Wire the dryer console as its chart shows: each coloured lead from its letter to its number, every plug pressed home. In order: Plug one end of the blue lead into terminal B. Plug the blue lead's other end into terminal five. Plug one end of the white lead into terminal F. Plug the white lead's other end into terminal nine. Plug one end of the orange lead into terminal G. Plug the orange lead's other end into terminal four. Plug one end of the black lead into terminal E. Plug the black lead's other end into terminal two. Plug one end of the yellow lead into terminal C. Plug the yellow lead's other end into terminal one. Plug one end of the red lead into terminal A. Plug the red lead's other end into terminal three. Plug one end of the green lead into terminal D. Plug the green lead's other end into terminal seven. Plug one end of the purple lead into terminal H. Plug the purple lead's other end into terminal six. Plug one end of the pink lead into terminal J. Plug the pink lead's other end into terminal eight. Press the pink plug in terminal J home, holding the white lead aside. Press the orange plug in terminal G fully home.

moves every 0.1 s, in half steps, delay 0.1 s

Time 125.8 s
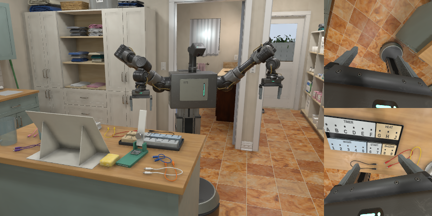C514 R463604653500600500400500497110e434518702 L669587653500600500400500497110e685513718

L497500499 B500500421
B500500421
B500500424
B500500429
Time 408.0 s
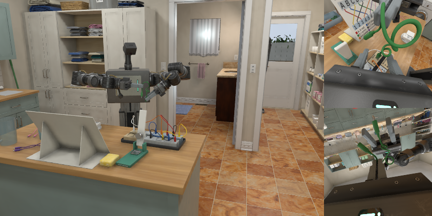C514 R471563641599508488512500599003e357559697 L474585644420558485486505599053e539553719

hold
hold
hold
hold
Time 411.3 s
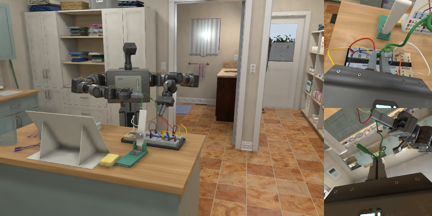C514 R471578635596503472528479594003e356571696 L495611636468570436410500544010e556568728

R500526489510510493500 L481586462
R500526489510510493500 L483582466
R500524489508508494500 L485576471
R499522492507506495500 L490560482
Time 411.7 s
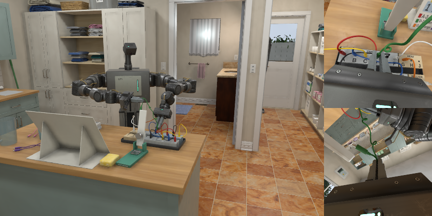C514 R471584632594501466533471590003e356576696 L492628628469570436410500544010e551577723

R499516494507506495500 L494546492
R498510496 L498526496
R499504498502502499500 L500512500
L500504500
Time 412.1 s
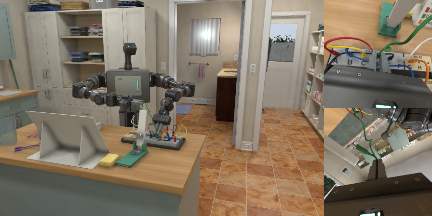C514 R471587631593500463535467587003e357580696 L491636626469570436410500544010e548583721

L500504500
hold
hold
hold
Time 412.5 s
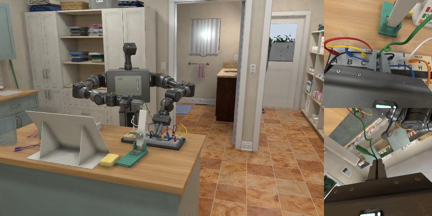C514 R471587631593500463535466587003e357580696 L491636626469570436410500544010e548584721

hold
hold
hold
hold
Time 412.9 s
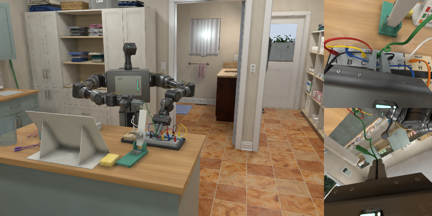C514 R471587631593500463535466587003e357580696 L491637626469570436410500544010e548584721

hold
hold
hold
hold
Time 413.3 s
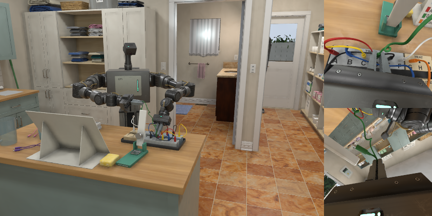C514 R471587631593500463535466587003e357580696 L491637626469570436410500544010e548584721

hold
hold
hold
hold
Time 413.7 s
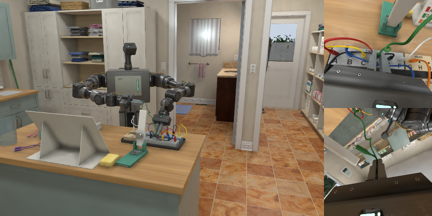C514 R471587631593500463535466587003e357580696 L491637626468570436410500544010e548584721

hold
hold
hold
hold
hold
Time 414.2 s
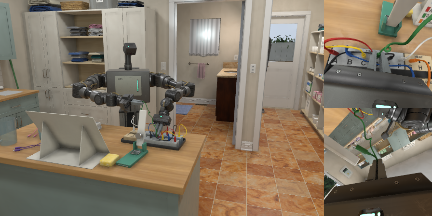C514 R471587631593500463535466587003e357580696 L491637626468570436410500544010e548584721

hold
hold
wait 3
L499506498
L499512498
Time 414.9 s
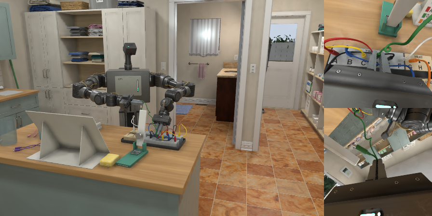C514 R471587631593500463535466587003e357580696 L491637626468570436410500544010e548584721

L500520500
L500524500
L500528500
L502534499
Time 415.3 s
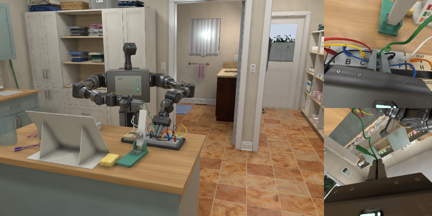C514 R471587631593500463535466587003e357580696 L490639626468570436411500545010e548585722

L501532497
L503528497
L501514497
L501506497
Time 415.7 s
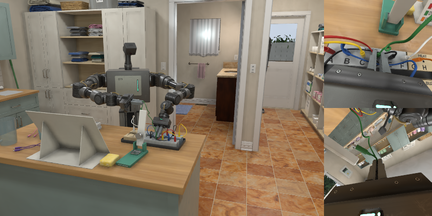C514 R471587631593500463535467587003e357580696 L491641626468569435410500544010e548587722

L501504497
hold
hold
hold
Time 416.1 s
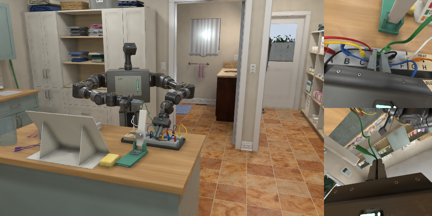C514 R471587631593500463535466587003e357580696 L490641626468570436411500545010e548587722

hold
L500500500500500500500
hold
hold
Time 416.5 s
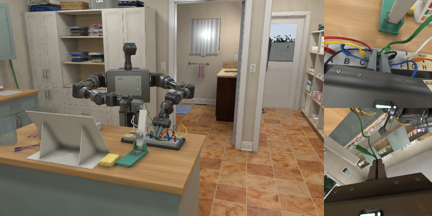C514 R471587631593500463535466587003e357580696 L490641626468570436411500545010e548587722

hold
hold
hold
hold
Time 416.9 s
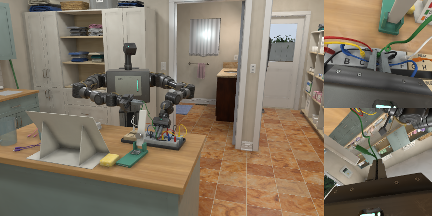C514 R471587631593500463535466587003e357580696 L490641626468570436411500545010e548587722

hold
L500500500500500500512
hold
hold
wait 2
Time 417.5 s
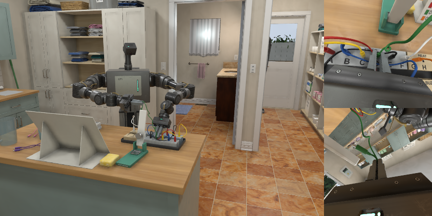C514 R471587631593500463535466587003e357580696 L490641626468570436411500545010e548586722

hold
hold
L498500501
hold
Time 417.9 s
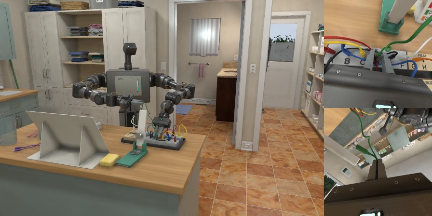C514 R471587631593500463535466587003e357580696 L491641627468570436411500545022e548586722

L500496500
L502490499499498498500
L503478501
L502468504
L500466504
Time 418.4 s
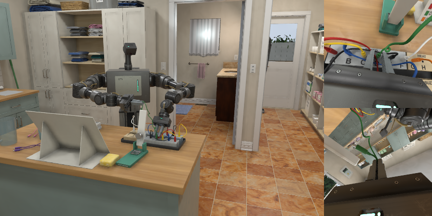C514 R471587631593500463535466587003e357580696 L491639627469570436410501544022e548585722

L500470504
hold
L500494500
hold
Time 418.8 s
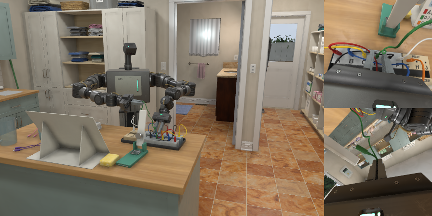C514 R471587631593500463535466587003e357580696 L491633627469570436410501544022e549582722

L500500500
hold
hold
hold
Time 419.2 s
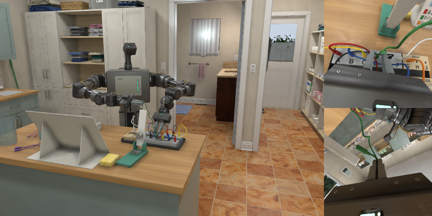C514 R471587631593500463535466587003e357580696 L491633627469570436410501544022e549582722

L501500502
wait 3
L501496502
L501492502
L502488504
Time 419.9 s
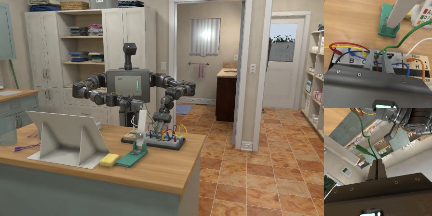C514 R471587631593500463535466587003e357580696 L492633627469570436410501544022e549582722

L502488504
L502488504
L502488504
L500488504
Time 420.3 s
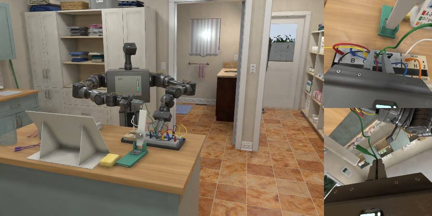C514 R471587631593500463535466587003e357580696 L492631628469570436410501544022e550581723

L500488504
L502488504
L502488504
L502488504
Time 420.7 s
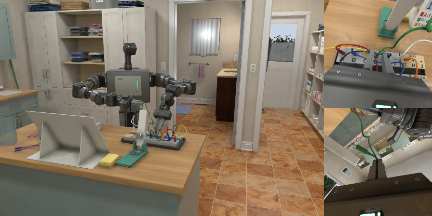C514 R471587631593500463535466587003e357580696 L492628629469570436410501544022e550580723

L502486504
L501486502
L501486502
L502488504
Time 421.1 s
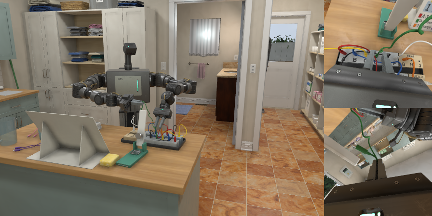C514 R471587631593500463535466587003e357580696 L492626629469570436410501544022e551579723

L502490505
L502490504
L502488504
L500488504
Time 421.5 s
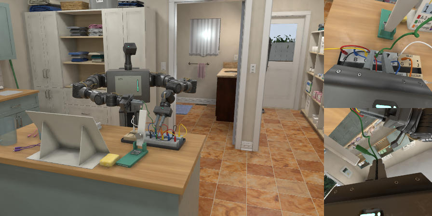C514 R471587631593500463535466587003e357580696 L493624630469570436410501544022e551578724

L500488504
L500488504
L502488504
L502488504
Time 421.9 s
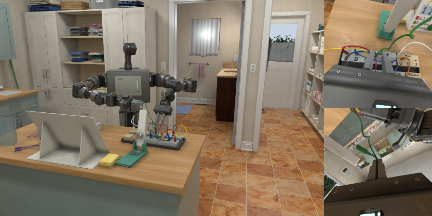C514 R471587631593500463535466587003e357580696 L493621631469570436410501544022e552576724

L502488504
L501488502
L501488502e501486502
L500488504
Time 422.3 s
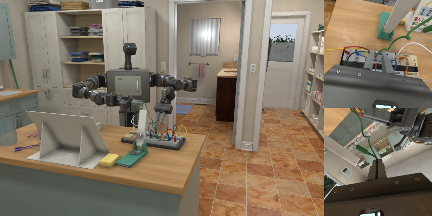C514 R471587631593500463535466587003e357580696 L493619631469570436410501544022e552575724

L500486504
L502486504
L502490504
hold
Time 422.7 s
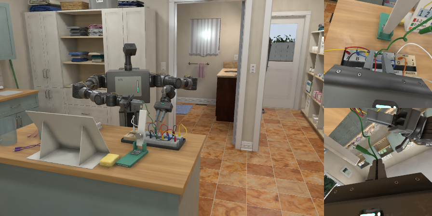C514 R471587631593500463535466587003e357580696 L494616632469570436410501544022e553573725

hold
hold
L500496500
L499490503
L499474503
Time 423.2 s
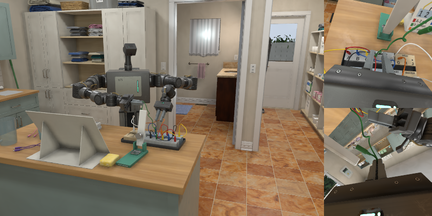C514 R471587631593500463535466587003e357580696 L494616632469570436410501544022e553572725

L495456502500502500500
L484434507498506501500
L471418513498510501500
L457412521496516502500
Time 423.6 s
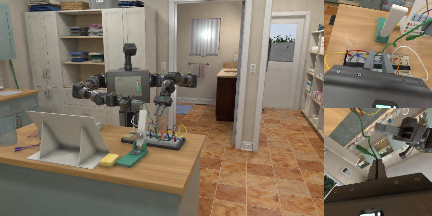C514 R471587631593500463535466587003e357580696 L492605633467570436412501547022e552568725

L446414526497518503500
L446424526497518503500e487458501
L455440522498516501500
L471462515498512501500
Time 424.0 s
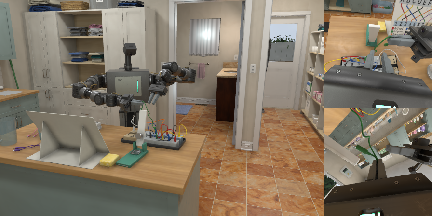C514 R471587631593500463535466587003e357580696 L481588638458567439418500557022e549559724

L484480507
L495494502
hold
hold
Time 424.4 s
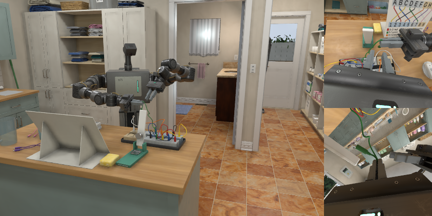C514 R471587631593500463535466587003e357580696 L478584639456567441420500560022e548556724

hold
L497508499496502502510
L494520496493504503500
L486546489485508506500
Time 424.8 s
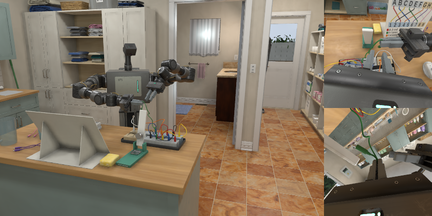C514 R471587631593500463535466587003e357580696 L478586639454566440421501561029e548557724

L479564481478510510500
L472566475476510510500
L469554470480510509500
L465532465487506506500
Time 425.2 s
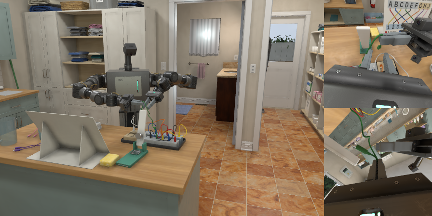C514 R471587631593501463535466587003e357580696 L473598635447554435425505566032e552570724

L464512463
L473500473
L485500485
hold
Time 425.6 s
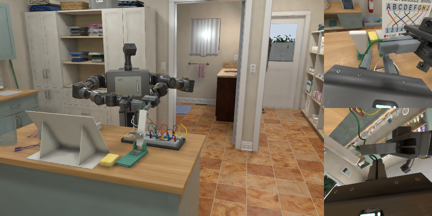C514 R471587631593500463535466587003e357580696 L467601628445551434426506567032e547575720

L500498500
hold
hold
hold
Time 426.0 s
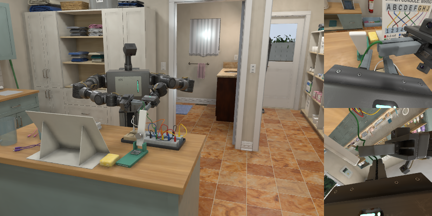C514 R471587631593500463535466587003e357580696 L467601628445551434426506567032e546575720

hold
hold
L499498498
hold
hold
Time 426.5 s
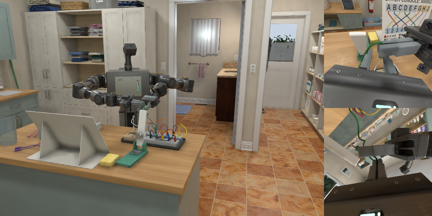C514 R471587631593500463535466587003e357580696 L467600627445551434426506567032e546575720

L498500501
hold
L498500501500500500468
hold
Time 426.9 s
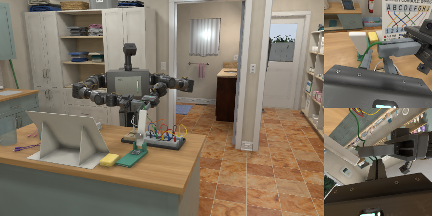C514 R471587631593500463535466587003e357580696 L467600627445551434426506567032e545575719

hold
hold
hold
hold
